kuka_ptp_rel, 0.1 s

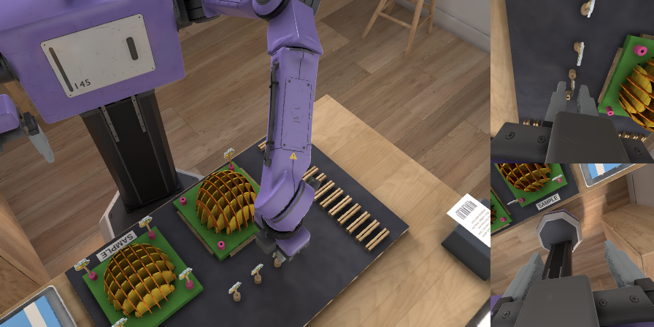R joints 153 59 60 127 91 116 -157, 340 -199 302, 0 0 -100, 0 -100 0, 94. L joints 121 15 36 74 -24 -76 -23, 596 166 102, -1 3 -100, -97 -23 0, 20. Torso joints 763. Base. Camera 847 -24 847, -51 24 -82, 44 90 -1

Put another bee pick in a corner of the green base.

L: PTP_REL {A1 0.00, A2 -0.03, A3 -0.05, A4 -0.03, A5 0.07, A6 0.01, A7 0.20}
